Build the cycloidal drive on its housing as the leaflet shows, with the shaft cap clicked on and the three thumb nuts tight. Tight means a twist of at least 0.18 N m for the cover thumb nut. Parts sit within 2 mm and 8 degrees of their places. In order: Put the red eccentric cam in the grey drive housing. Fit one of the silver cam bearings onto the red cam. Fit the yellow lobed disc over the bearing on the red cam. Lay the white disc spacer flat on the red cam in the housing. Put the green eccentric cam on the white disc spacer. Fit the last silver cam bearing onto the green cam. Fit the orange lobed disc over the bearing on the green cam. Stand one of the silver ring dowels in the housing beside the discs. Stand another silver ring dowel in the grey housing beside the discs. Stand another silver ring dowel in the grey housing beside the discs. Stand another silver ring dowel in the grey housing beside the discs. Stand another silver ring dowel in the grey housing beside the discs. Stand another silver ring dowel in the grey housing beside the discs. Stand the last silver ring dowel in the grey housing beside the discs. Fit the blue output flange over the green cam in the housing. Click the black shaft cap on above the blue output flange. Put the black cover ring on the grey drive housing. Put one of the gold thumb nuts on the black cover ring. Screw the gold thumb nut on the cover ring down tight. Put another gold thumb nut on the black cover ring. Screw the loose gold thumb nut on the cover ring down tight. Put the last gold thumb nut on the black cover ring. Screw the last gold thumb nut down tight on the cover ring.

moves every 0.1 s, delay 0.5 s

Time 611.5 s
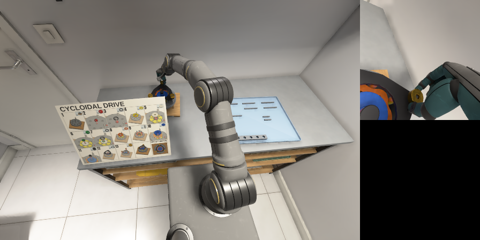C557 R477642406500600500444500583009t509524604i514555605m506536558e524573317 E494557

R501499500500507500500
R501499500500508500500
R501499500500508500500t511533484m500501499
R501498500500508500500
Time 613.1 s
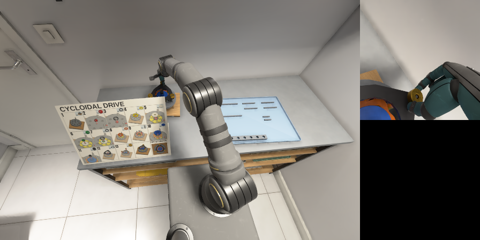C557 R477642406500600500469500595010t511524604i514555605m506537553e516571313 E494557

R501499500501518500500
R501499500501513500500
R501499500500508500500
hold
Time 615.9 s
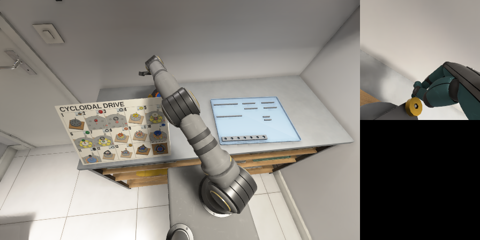C557 R475641406500600501518499598000t523553593i515540601m506537553e501577308 E494557

Rt490466511i498522504m500500506
Rt491472509i498521503m500500503
Rt492474506m500500502
Rt491472505i499504500m500500503
Rt490469504
Rt489465503
Rt487463502
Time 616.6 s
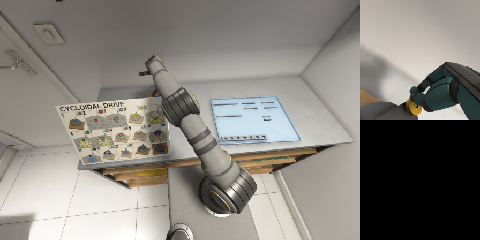C557 R477641407500600501519499598000t521539599i514551604m506536559e503577309 E494557

R503503494t485462501
Rt484461500
Rt483465499
R502500499t495496499
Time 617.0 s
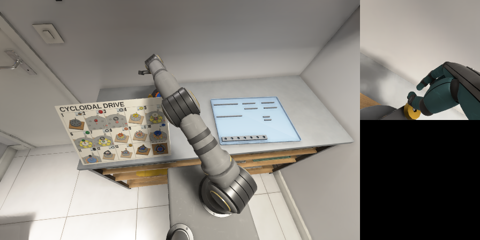C557 R475640407500600501518499598003t520535600i512563605m506537562e501577308 E494557

Rt505516502
Rt508520503
Rt506516501
hold
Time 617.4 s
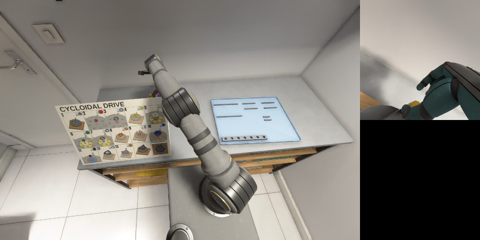C557 R475641406500600500519500598032t511505604i512563605m506537562e501576308 E494557

Rt503507500
Rt503507500
Rt503508500
R501499500500499500500t503501500i500507500
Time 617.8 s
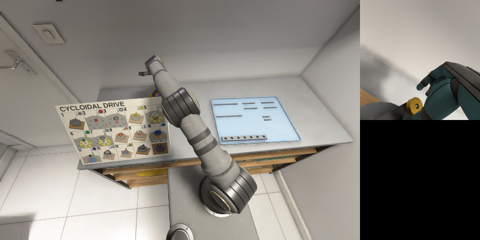C557 R477642407500600501519499598030t509508604i512563605m506537562e503577309 E494557

R501500497500496500500t503500500
R502500493500491500500
R504499490499485501500t502500499
R504499489499481500500t500498499
R504499493499479500500t499498500
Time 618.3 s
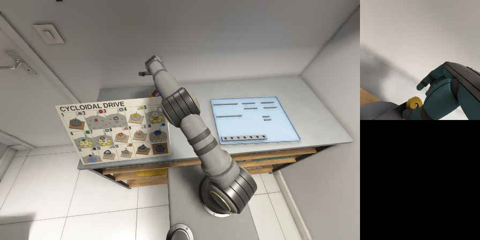C557 R477641407500600500519500598026t511512605i512563605m506537562e503577309 E494557

R501499496500478500500t498498500
R501499499500477500500
R501499500500477501500
R501500500500477501500
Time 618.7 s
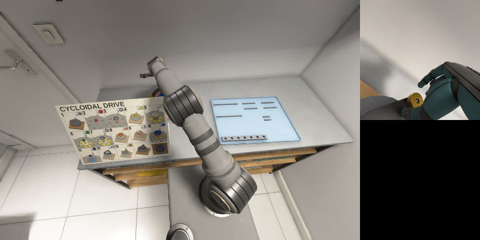C557 R478642404500600500508500600029t514512604i512569605m506537562e504574308 E494557

R501499500500478501500
R501499500500478500500
R501499500500479500500
R501499501500480500500
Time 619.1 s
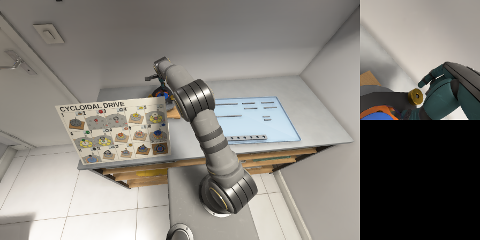C557 R478641403501600500483500599031t513510604i512569605m506537562e511569308 E494557

R501499501500483501500
R501499501500487501500
R501500500499491501500
hold
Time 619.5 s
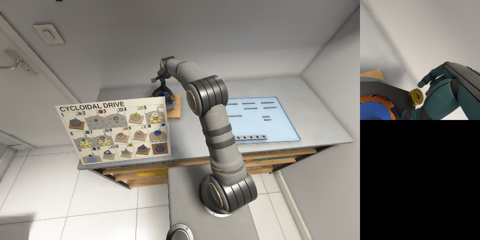C557 R478641403500600500460500591031t513509604i512569605m506537562e519568311 E494557

hold
hold
hold
R500499500501500500500t500505500i500495500
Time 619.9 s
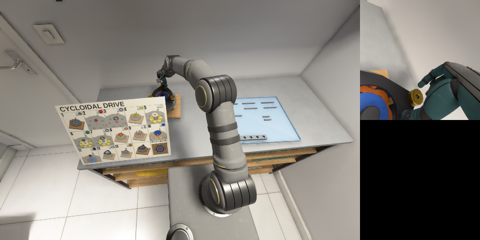C557 R478641403500600500444500583031t513509604i512569605m506537562e525570315 E494557

R501499501t500506500
Ri500495500
R501499501t500504500i500495500
Rt500504500i500495500
R500499500500501500500i500495500
R501499500500506500500t500504500i500496500
